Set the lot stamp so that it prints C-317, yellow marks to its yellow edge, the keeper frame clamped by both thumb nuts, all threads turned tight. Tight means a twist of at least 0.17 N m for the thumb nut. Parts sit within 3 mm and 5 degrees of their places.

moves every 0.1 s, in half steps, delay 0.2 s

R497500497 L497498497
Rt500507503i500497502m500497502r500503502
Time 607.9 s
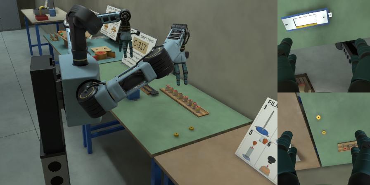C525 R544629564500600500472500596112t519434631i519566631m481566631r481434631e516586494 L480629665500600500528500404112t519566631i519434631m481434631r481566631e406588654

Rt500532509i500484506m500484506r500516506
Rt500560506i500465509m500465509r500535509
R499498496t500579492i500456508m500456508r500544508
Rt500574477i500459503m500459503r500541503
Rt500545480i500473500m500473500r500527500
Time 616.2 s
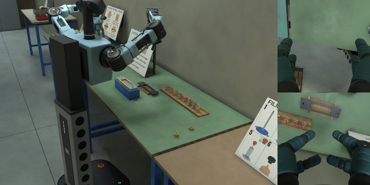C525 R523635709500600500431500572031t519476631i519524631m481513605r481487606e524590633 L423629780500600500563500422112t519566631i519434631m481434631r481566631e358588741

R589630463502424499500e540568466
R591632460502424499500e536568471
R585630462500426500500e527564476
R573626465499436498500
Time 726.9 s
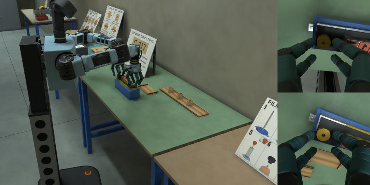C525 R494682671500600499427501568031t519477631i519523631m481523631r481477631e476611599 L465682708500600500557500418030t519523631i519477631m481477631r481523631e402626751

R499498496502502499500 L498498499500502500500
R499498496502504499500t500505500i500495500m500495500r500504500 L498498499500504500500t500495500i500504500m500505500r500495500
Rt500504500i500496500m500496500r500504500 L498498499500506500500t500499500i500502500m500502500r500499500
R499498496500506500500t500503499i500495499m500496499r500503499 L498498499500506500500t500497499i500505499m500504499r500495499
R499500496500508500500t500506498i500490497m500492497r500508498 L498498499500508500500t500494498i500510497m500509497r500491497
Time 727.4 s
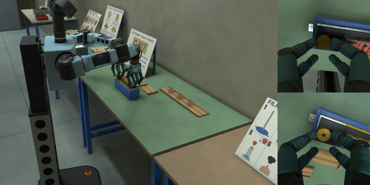C525 R494682671500600500428500569022t519481631i519519631m481519631r481481631e476611598 L465682708500600500556500417022t519519631i519480631m481482631r481518631e402626751

R499500496500516500500t500508497i500487495m500489496r500510496 L496498501500514500500t500491496i500513495m500512495r500488495
R502500491500550500500 L495498505500548500500t500492497i500512496m500509496r500491496
R506498486500590500500t500510497i500486495m500492497r500508497e501494496 L493498512500588500500t500490497i500513496m500507498r500493498
R507498479500624500500m500496499r500504499e502488491 L494498516500620500500m500503499
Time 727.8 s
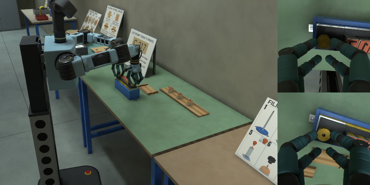C525 R494682671500600500432500573020t519482631i519518631m481510628r481489628e476611598 L465682708500600500552500414020t519518631i519482631m481490628r481509628e402626751

R504498476500640500500t500509497i500487496m500499500r500502500e501480489 L497498519500638500500r500498500
R499498473500648500500t500508497i500488496r500500501e502478485 L501498520500644500500t500491498
R497498474500650500500t500507498i500490497m500501501r500499501e500474484 L506498521500648500500t500493498i500511496m500501500r500500499
R491500475500652500500t500506498m500502501r500498501 L509498518499648498500i500510496m500499500r500501500
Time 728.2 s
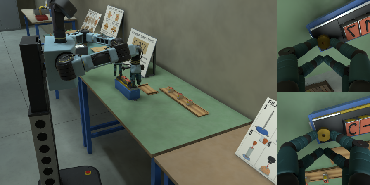C525 R495682668500600500487500599019t519482631i519518631m481507628r481493627e476609597 L465682711499600500493500400019t519517631i519482631m481493627r481507628e401626752

R487498477500652500500i500491498m500503501r500497501 L513500517499648498500t500494498i500509497m500498501r500502501
R482498480500652500500t500505499i500492498m500503501r500497501e497474488 L516500512499648498500t500495498i500508497m500497501r500503501
R481498483500652500500i500493498m500503501r500497501e493470491 L519498509502650499500r500503501
R478500487500652500500t500505499e490468501 L520498505502650499500i500507498m500498501
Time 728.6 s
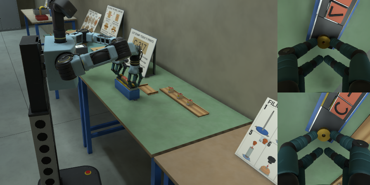C525 R494682665500600500563500578020t518482631i519518631m481509628r481490629e476605594 L466682714500600499425499434020t519518631i519482631m481492628r481508628e400626752

R475500490500652500500e487468506 L521498500502650499500t500494498i500509497m500501500r500499500
R474498497500654500500t500504499i500493498m500502501e485470513 L521498494500648500500t499492498i500512496m500503499r500496499
R475498501500654500500i500494498r500498501e483472515 L522498490500648500500m500504498
R476498504500654500500e481474522 L519498486500648500500m500503499
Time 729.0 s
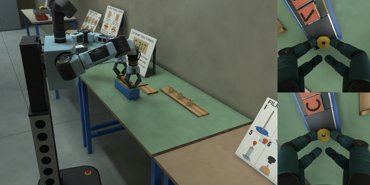C525 R491682663500600500600500508020t518482631i519518631m481511629r481488629e475600593 L470682715500600500400500508020t519518631i519482631m481490628r481510628e402626751

R477500508500652500500e478474527 L518498483499648498500t500493498i500511497m500501500r500500499
R481500514500652500500m500501500e476476532 L513498480499648498500t500494498i500509497m500499501r500502500
R484500517500646500500t501503499i499495498r500499500e475480536 L510498476500644500500t500495498i500508497m500497501r500503501
R489498513500612500500i499495498m500502500 L505498482500610500500m500497501r500503501
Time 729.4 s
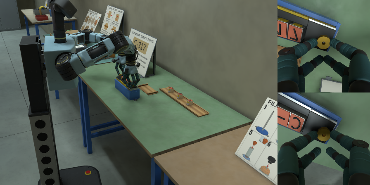C525 R487682665500600500574500433021t518482631i519519631m481512630r481487630e472595596 L473682713500600500435500576020t518517631i519482631m481492628r481507628e405626750

R493498506500568500500i499494498m500501500 Lt500495499i500507498m500497501
Rt500504498i499492497m500499499r500501499 L500498492500530500500t500494498i500509497m500499500r500499500
Rt500506498i499490497m500496499r500503499 Lt500493498i500511496m500503499r500497499
Rt500507498i499489497m500495498r500505498 Lm500503499
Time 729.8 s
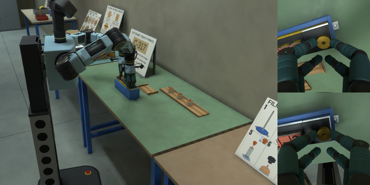C525 R486682667499600500527500404021t519482631i519519631m481513630r481486630e469592600 L474682711500600500485500599020t518518631i519481631m481490629r481510628e408626749

Rt500509497i499486495m500493497r500507497 Lr500499500
Rt500507498i499489496m500496498r500504498 Lt500495498i500508498m500501500
R499498496500494500500t500502499i500496499m500501500r500499500 L499498498500494500500t500498499i500503499m500499500
R500496494500484500500t500499500i500501500m500505502r500495502 L498496499500484500500t500501500i500499500m500498500r500501500
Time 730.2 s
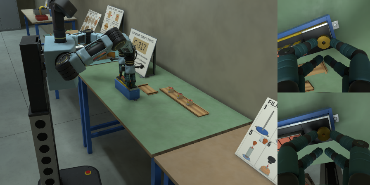C525 R486682667499600500524500403020t519482631i519518631m481508628r481491628e469592600 L474682711500600500488500599020t518518631i519482631m481492628r481508628e408626749

R503496489500448500500t500497500i500503500m500507502r500493502 L495496505500450500500t500503500i500497500m500496500r500503500
R506498484500408500500t500495500i500505500m500508502r500492502 L492498510502410499500t500505500i500495500m500494501r500506500
R511498480502376499500m500506501r500494501e522522473 L490498515502378499500t500505500i500494500m500490502r500510502e487496504
R513500480502358499500t500498500i500502500m500506501r500494501e522524475 L486498516500360500500t500502500i500498500m500490502r500511502
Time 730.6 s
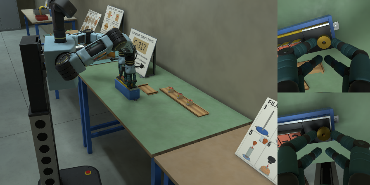C525 R486682666499600500538500407024t519480631i519520631m481512629r481487629e469592600 L474682712500600500474500597024t518520631i519480631m481490628r481509628e408626749

R518500483502352499500m500506501r500494501 L483498515500354500500m500492502r500509502
R520498488500348500500m500506501r500495501 L478498512500352500500m500495501
R521500492500348500500r500496501e519534484 L477498506500352500500m500497501r500504501
R524500496500348500500e516534489 L476498503500352500500m500498501
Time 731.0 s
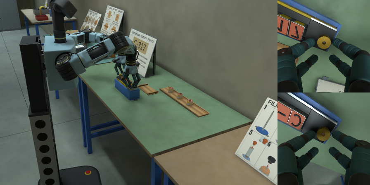C525 R489682664500600500590500457030t519477631i519523631m481519630r481480630e473595595 L472682714500600500417500555031t518523631i519477631m481480630r481520630e405625750

R523500500502348499500e513534496 L474498497500352500500
R522498506502348499500e511536501 L475498492500350500500
R517500510500348500500m500501500e508538506 L476500488500350500500
R516498514500346500500e503532512 L479500485500350500500
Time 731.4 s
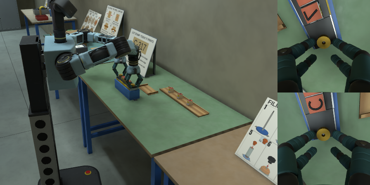C525 R492682664500600500593500536030t519477631i519523631m481522631r481478631e475600593 L468682715500600500402500480030t518523631i519477631m481477631r481523631e402625751

R511500518500346500500e502534514 L483500482500352500500
R507500519500346500500e499528519 L486498479500352500500
R502500522502348499500e498528517 L489498476500352500500
R498500521502348499500e497524519 L494498472500350500500
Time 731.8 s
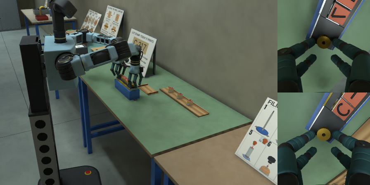C525 R495682666500600500538501593030t519477631i519523631m481523631r481478631e476605594 L465682713500600500446500416030t518523631i519477631m481477631r481523631e400626752

R493500521502348499500e497524519 L499500473500350500500
R488500518500352500500e496522516 L503500474500356500500
R489500513500388500500e495516514 L503500481500390500500
R491500507500432500500
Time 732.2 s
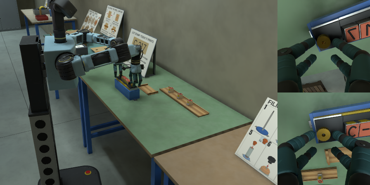C525 R495682670499600500459500591030t519477631i519523631m481523631r481478631e476609597 L465682709500600500522500402030t518523631i519477631m481477631r481523631e401626752

L500498494500470500500
hold
hold
hold
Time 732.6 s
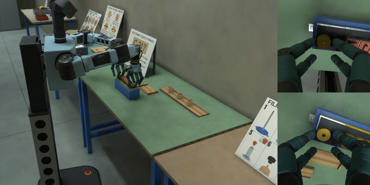C525 R494682671499600500427500569030t519477631i519523631m481523631r481478631e476611598 L465682708500600500556500417030t518523631i519477631m481477631r481523631e402627751

R499498498500502500500t500505500i500495500m500496500r500505500 L499500498500502500500t500495500i500504500m500505500r500496500
R499498498500504500500 L499500498500504500500
R499498498500506500500t500505500i500495500r500505500 L498500499500506500500t500495500i500504500m500506500r500496500
R499500496502506499500t500503500i500496500m500496501r500503500 L498498499500506500500t500496500i500504500r500496500
R499500496502508499500t500502499i500497499m500498500r500502499 L498498499500508500500t500498499i500503499m500504498r500497499
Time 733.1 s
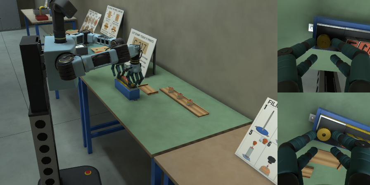C525 R494682671499600500427500569024t519481631i519520631m481521631r481480631e476611599 L466682708500600500557500418024t518520631i519479631m481480631r481521631e403627751

R498500494500518500500t500505498i500492497m500494498r500507498 L498498501500516500500t500495498i500508497m500507497r500493498
R504500491500554500500t500508497i500487495m500490496r500511496 L495498505500552500500t500492496i500513495m500512495r500489496
R506498484499594498500t500508497i500486495m500490496r500511496e501488496 L493498512500592500500t500492497m500510496
R507498479499626498500t500509497m500492497r500508497e501484489 L495498518500624500500t500491498i500513496
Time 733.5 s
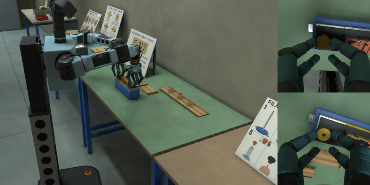C525 R494682671500600500431500572021t519482631i519519631m481517631r481484630e476611598 L465682708500600500553500415021t518518631i519481631m481485630r481516630e402627751

R504498476500642500500e503482487 L497498519500640500500m500503499
R499498473500648500500e502480485 L501498520499646498500t500491497
R495498474500652500500m500499500e502478483 L506498521499648498500
R491498475500652500500e500476485 L510498520499648498500t500493497i500511496m500500501r500499500
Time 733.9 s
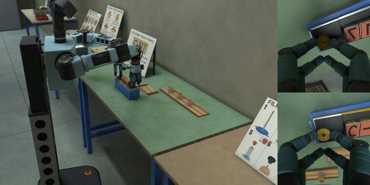C525 R495682669500600500480500598019t519482631i519518631m481508627r481494627e476609597 L465682710499600500501500400020t518517631i519482631m481494627r481508627e401626752

R485498477500652500500e499474488 L513498517500648500500i500511497m500499501r500501501
R482498480500652500500e495472491 L518498512502648499500t500493498
R479498483500652500500e494472493 L519498509502648499500r500499500
R476498488500652500500r500501500e492472500 L522498504500648500500
